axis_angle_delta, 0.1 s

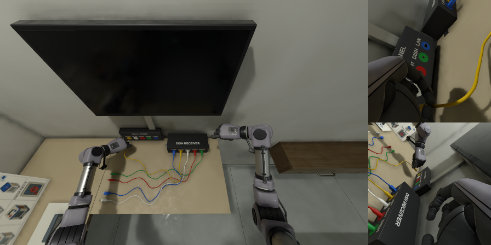R 558 -188 197, 31 27 -91, 8 95 30, 10, tips 16 29 108, 22 64 109, 5 43 74, -11 40 66, -27 38 60. L 568 378 51, 44 3 -90, -44 88 -19, 0, tips 13 -40 108, 21 -51 110, 5 -45 63, -12 -43 56, -28 -40 51. Base. Head 0 55. Camera 232 0 809, 57 0 -82, 0 -100 0

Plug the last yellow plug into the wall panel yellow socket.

right position: 0.0 0.0 0.0; gripper: 1.1; thumb: 0.0 0.0 0.0; index: 0.0 0.0 0.0; middle: 0.0 0.0 0.0; ring: 0.0 0.0 0.0; little: 0.0 0.0 -0.1
left position: 0.2 0.0 -0.3; thumb: 0.4 -0.5 -0.2; index: 0.0 0.6 -0.4; middle: 0.0 -0.1 -0.1; ring: 0.0 0.1 0.1; little: 0.0 0.0 0.0
base: 0.0 0.0 0.0
